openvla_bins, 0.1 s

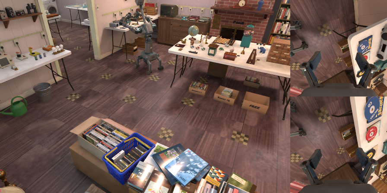R -206 -1665 4355, -23 62 75, -59 -70 39, 96. L -376 -1586 4241, -23 61 75, -59 -71 40, 96. Base. Camera 1637, 0 -83 -56

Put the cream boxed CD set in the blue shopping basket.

128 128 128 128 128 128 255 128 128 128 128 128 128 255 136 106 129
